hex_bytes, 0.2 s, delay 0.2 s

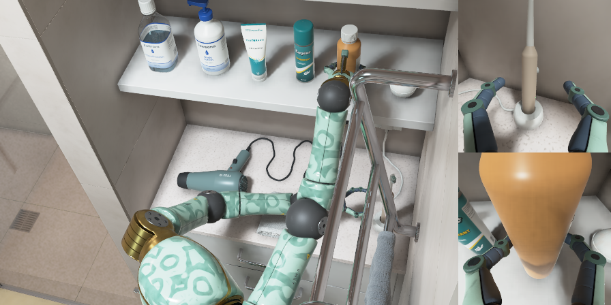R 143 905 951, 26 37 89, 96 -1 -28, 42, tips 0 -24 94, 0 29 96. L 195 1325 863, 100 7 1, 1 1 -100, 60, tips 0 36 97, 0 -35 97. Camera 1465, -10 77 63, 99 13 0

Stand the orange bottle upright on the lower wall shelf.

7FC7FE7FC800800800ABC800800800800800800800800800800800800478800800800800800800
